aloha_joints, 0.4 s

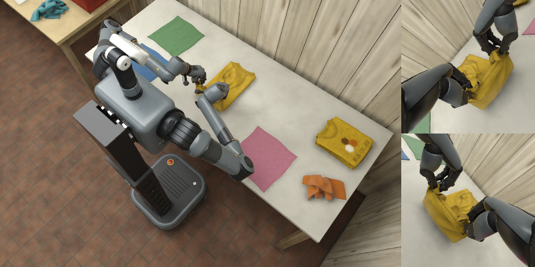R joints 17 48 -54 133 13 -74 52, 443 -71 944, 0 0 -100, 94 35 0, 0, tips 18 44 121, 25 60 125, 6 59 125, -13 52 121. L joints 49 64 -84 135 16 -65 81, 442 68 941, -1 1 -100, -95 32 1, 0, tips 17 -45 120, 25 -59 124, 6 -58 124, -13 -54 121. Torso joints 737. Base. Camera -203 -606 2230, 30 32 -90, 67 -74 -4
[0.856, 1.110, -1.474, 2.353, 0.288, -1.135, 1.408, 0.00, 0.017, -0.045, 0.120, 0.025, -0.059, 0.124, 0.006, -0.058, 0.124, -0.013, -0.054, 0.121, 0.298, 0.843, -0.934, 2.326, 0.225, -1.283, 0.914, 0.00, 0.018, 0.044, 0.121, 0.025, 0.060, 0.125, 0.006, 0.059, 0.125, -0.013, 0.052, 0.121, 0.737, 0.000, 0.000, 0.000]

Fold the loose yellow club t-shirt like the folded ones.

[0.950, 1.078, -1.410, 2.218, 0.465, -1.068, 1.308, 0.00, 0.022, -0.072, 0.105, 0.023, -0.039, 0.116, 0.006, -0.049, 0.120, -0.013, -0.055, 0.121, 0.439, 0.794, -0.871, 2.186, 0.379, -1.276, 0.845, 0.00, 0.022, 0.072, 0.105, 0.023, 0.037, 0.115, 0.006, 0.046, 0.119, -0.013, 0.052, 0.121, 0.737, 0.000, 0.000, 0.000]
